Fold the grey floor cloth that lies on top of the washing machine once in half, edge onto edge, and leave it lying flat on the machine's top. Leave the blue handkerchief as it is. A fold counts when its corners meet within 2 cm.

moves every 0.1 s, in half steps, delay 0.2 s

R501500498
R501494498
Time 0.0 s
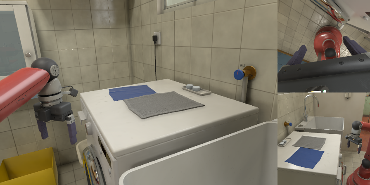C517 R428579388500600500594500465110e401555313

R501482498e500484500
R501468498e500466500
R501456498e500458500
R501448498e502458504
R502450501e502458504
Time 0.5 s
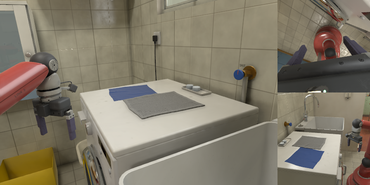C517 R428572388500600500594500465110e401549313

R502460501e500458500
R501462498e498458499
R501458498e500460500
R501458498e500460500
R503462500e500460500
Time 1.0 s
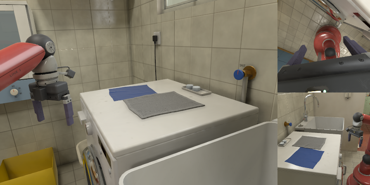C517 R428561388500600500594500465110e401540314

R501470498e498460496
R501484498e499474494
R501496498
hold
hold
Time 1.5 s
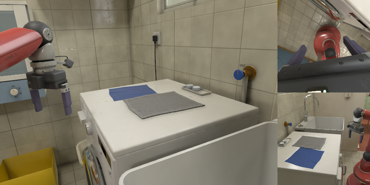C517 R428554388500600500594500465110e401530313

hold
R523498506501492498493
R546496515501484496480
R566494524499476494500
R579494531500472493485
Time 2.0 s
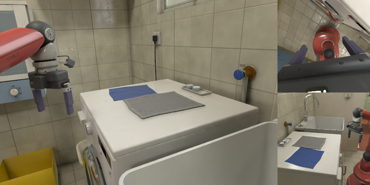C517 R431554389501600500595499469098e402530314

R588494535500468493500
R592494536500466493486
R594494537501466491500
R592494536501466491485
R593492534501466491500
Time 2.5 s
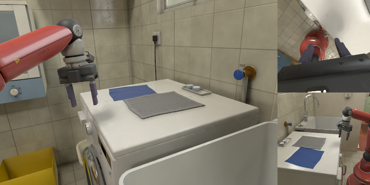C517 R454552398507600501600493497063e408530328

R592494536501466491488
R585494533501468491500
R575494529500472493494
R558494522500478493500
R543496516501484496500
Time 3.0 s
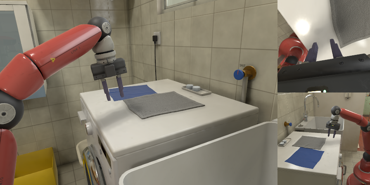C517 R478551408514599505595486528032e420534345

R520496507
R507498500501498498500
hold
hold
hold
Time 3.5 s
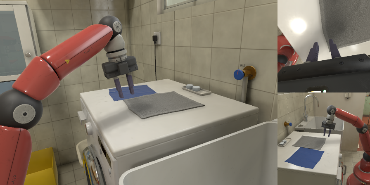C517 R486550411516599507591483537031e426537352

hold
hold
R500498497
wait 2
R503510510499500502500
R507524522497502505500
R511540532497502508500
R511550532498502510500
R507554525497502508500
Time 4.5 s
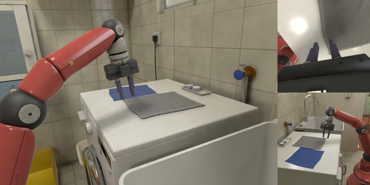C517 R487554415514599505592486537031e428538354

R506552516498502506500
R500538507
R502526501
R498512499
R500514500
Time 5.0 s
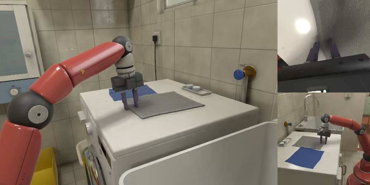C517 R488566420508600503593491535030e430540357

hold
hold
R504510501500500500494
R506506502500500500487
R512504504
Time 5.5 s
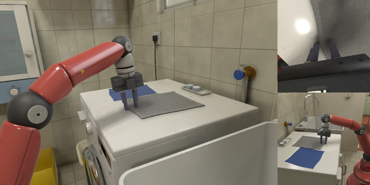C517 R488566420508600503593492535030e430540357

R510504502500500500491
R509504501500500500492
R507504500500500500495
hold
hold
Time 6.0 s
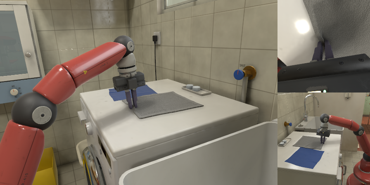C517 R490566421508600503593491535009e432541359

hold
R503502500
R504490501502500494500
R507476500506500485500
R512462501509500477500
R518456503510500473500
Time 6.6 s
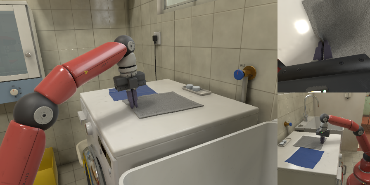C517 R491565421510599504593489535004e432542359

R524462507510500473500
R524468507510500475500
R517480504507500483500
hold
hold
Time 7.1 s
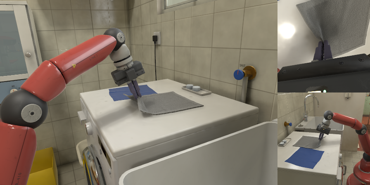C517 R496556423532594512588466534004e427538356

hold
hold
hold
hold
hold
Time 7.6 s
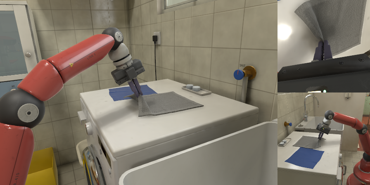C517 R497555423535593513587463533004e426538355

hold
R520484507506500487500
R541470514511500474500
R559468520513500468500
R573474525513500465500
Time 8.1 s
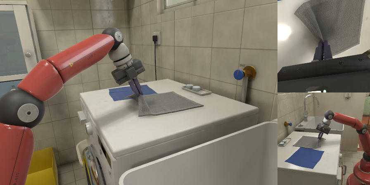C517 R498554424538591515585459532004e426538355

R585480528511500466500
R590488532511500471500
R587498529509500480500
R580506525508500486500
R570512522
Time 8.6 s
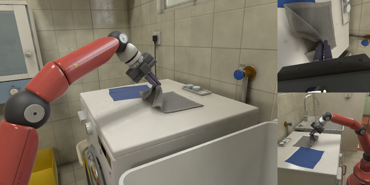C517 R519548432562575523570433527004e429540358

R561520521
R555532519
R546540515
R527538510
R512532504
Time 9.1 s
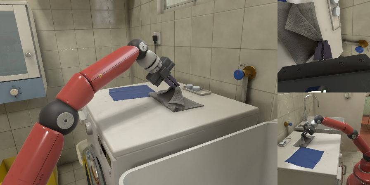C517 R537553438567570526566429525004e443551368

R502518501
hold
hold
hold
R500498497
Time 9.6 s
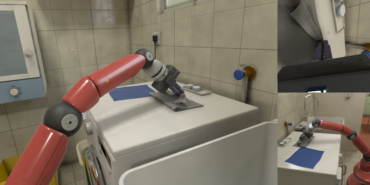C517 R542561440567570526565428525004e444551368

hold
hold
hold
hold
hold
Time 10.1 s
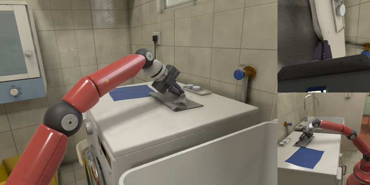C517 R542561440567570526565428525004e444551368

hold
hold
hold
R498498499500500500518
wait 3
R497496498
R486484492
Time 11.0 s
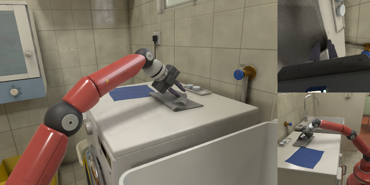C517 R542560440567570526565429525022e444552368

R472472488
R460460484
R451456483
R447454482
R449458481
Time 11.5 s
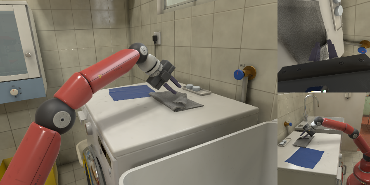C517 R535554437567570526565428525022e440548366

R460468484
R469478488
R483488493
hold
hold
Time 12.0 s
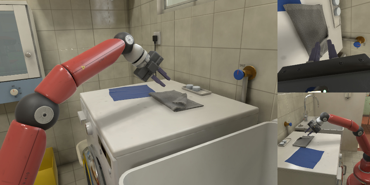C517 R524545434567570526565428525022e432542361

hold
R501518496501500498478
R503538492501500496500
R506550487502500494500
R512558486
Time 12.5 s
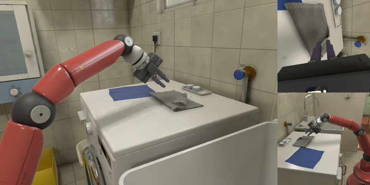C517 R524548433567569526565428524008e431541359

R516552487501500498500
R518538488
R528520488
R541504487
R554498489
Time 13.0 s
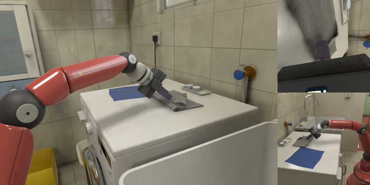C517 R528561430569567526563426524000e427538354

R564494489
R570494488
R569492490
R558490494
R546488498
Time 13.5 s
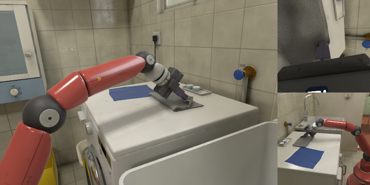C517 R545561428569568526563426524000e438543359

R521474498507506500500
R498460499512512504520
R482452502518518505500
R474458506523522509540
R461462510526524508500
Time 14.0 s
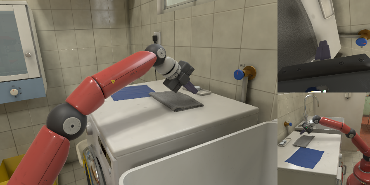C517 R552554427569567526566426515006e448551363

R451468510526526508533
R440472512526526508500
R436480514525524510500
R439486513521520508500
R450492509517516507500
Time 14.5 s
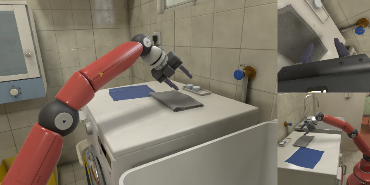C517 R540546431570567526572433482060e443549364

R470496504509508504500
R490498500
hold
hold
hold
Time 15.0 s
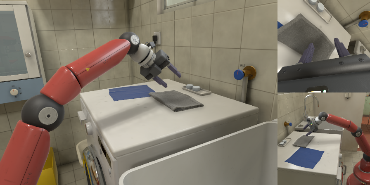C517 R531544433569567526572438468060e435544362

hold
hold
hold
hold
hold
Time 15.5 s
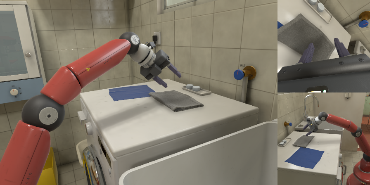C517 R531544433569567526572438469060e435544362

hold
hold
hold
hold
hold
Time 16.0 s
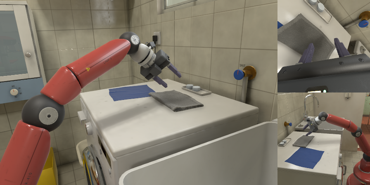C517 R531544433569567526572438469060e435544362

done
